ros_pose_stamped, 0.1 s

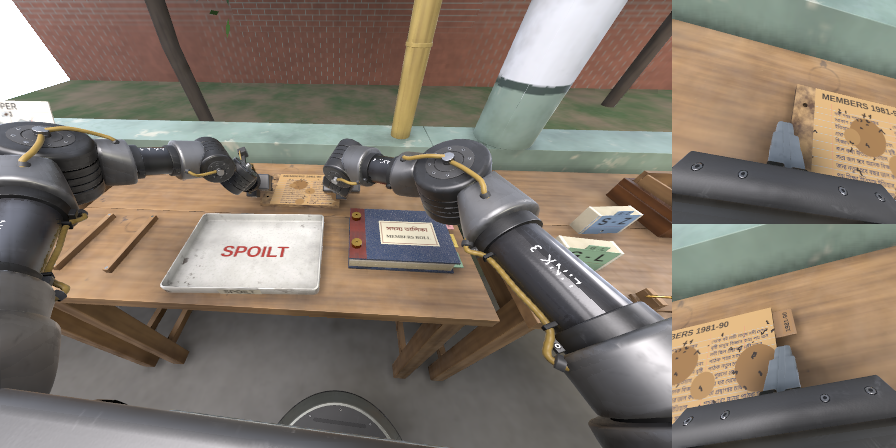R 765 50 26, 73 2 -68, 4 -100 2, 0. L 751 327 26, 73 6 -68, 7 -100 -1, 0. Base. Head 6 46. Camera 132 9 501, 69 7 -72, 10 -99 0
right_pose: {position: {x: 0.7653, y: 0.0496, z: 0.0260}, orientation: {x: -0.917, y: -0.023, z: -0.397, w: 0.001}}
right_gripper: {position: 0.0000}
left_pose: {position: {x: 0.7508, y: 0.3267, z: 0.0257}, orientation: {x: -0.917, y: -0.029, z: -0.397, w: 0.018}}
left_gripper: {position: 0.0000}
base: {forward: 0.0000, left: 0.0000, turn_left: 0.000}
head: {pan: 0.100, tilt: 0.799}

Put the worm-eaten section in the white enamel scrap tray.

right_pose: {position: {x: 0.7609, y: 0.0562, z: 0.0677}, orientation: {x: -0.917, y: -0.024, z: -0.399, w: 0.010}}
left_pose: {position: {x: 0.7487, y: 0.3199, z: 0.0684}, orientation: {x: -0.917, y: -0.026, z: -0.398, w: 0.010}}
base: {forward: 0.0001, left: 0.0000, turn_left: 0.000}
